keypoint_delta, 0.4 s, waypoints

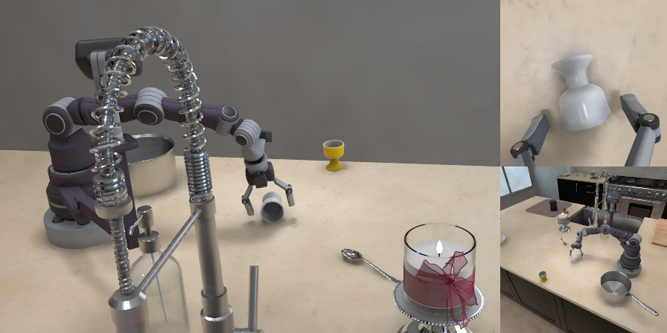R -13 636 1233, 17 96 23, 98 -18 -1, 74. Camera 671, -4 40 91, 100 9 0

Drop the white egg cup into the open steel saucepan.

R502507503542493497455508499
